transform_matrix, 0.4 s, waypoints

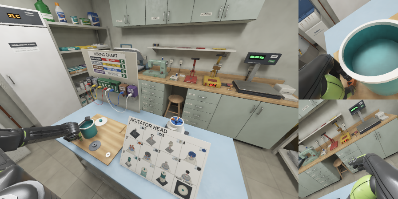R 441 -364 470, 40 83 -38, 90 -44 -4, 96, tips 15 -12 123, 21 106 124, 4 106 125, -13 107 122, -28 104 102. L 313 679 31, 13 -1 -99, -3 -100 0, 0, tips 15 -35 124, 16 -58 126, 7 -44 66, -10 -41 58, -21 -40 53. Base. Camera 102 38 650, 77 35 -53, 41 -91 0
right matrix: 0.204 0.895 0.397 0.441 0.328 -0.444 0.834 -0.364 0.923 -0.040 -0.384 0.470; gripper: 0.096; thumb: 0.015 -0.012 0.123; index: 0.021 0.106 0.124; middle: 0.004 0.106 0.125; ring: -0.013 0.107 0.122; little: -0.028 0.104 0.102
left matrix: 0.991 -0.027 0.129 0.313 -0.027 -1.000 -0.005 0.679 0.129 0.002 -0.992 0.031; gripper: 0.000; thumb: 0.015 -0.035 0.124; index: 0.016 -0.058 0.126; middle: 0.007 -0.044 0.066; ring: -0.010 -0.041 0.058; little: -0.021 -0.040 0.053
base: 0.000 0.000 0.000

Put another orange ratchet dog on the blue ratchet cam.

right matrix: 0.203 0.895 0.397 0.440 0.327 -0.444 0.834 -0.364 0.923 -0.039 -0.383 0.471
left matrix: 0.991 -0.018 0.129 0.304 -0.018 -1.000 -0.003 0.631 0.129 0.001 -0.992 0.064; thumb: 0.016 -0.050 0.120; index: 0.018 -0.043 0.121; middle: 0.007 -0.045 0.064; ring: -0.010 -0.041 0.057; little: -0.021 -0.040 0.052
base: 0.000 -0.001 0.001
